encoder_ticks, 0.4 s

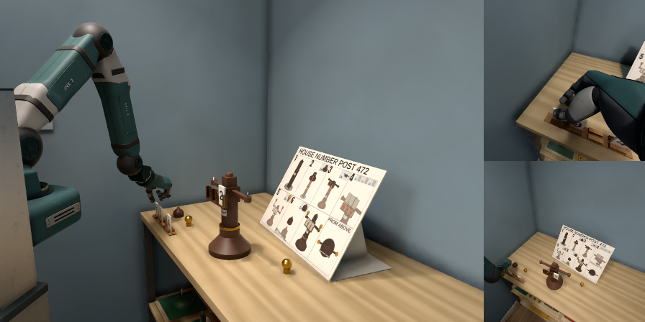R joints 15 39 130 -37 48, 568 -103 897, 44 34 -83, 62 -78 0, 7, tips 15 31 124, 16 62 125, 7 44 74. Torso joints 679. Base. Camera -612 -610 1278, 97 16 -19, 17 -99 0
2222,2494,3522,1626,2593,7,15,31,124,16,62,125,7,44,74,679,0,0,2048

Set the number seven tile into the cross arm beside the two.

2222,2520,3513,1607,2593,7,15,30,124,16,62,125,7,44,74,679,0,0,2048
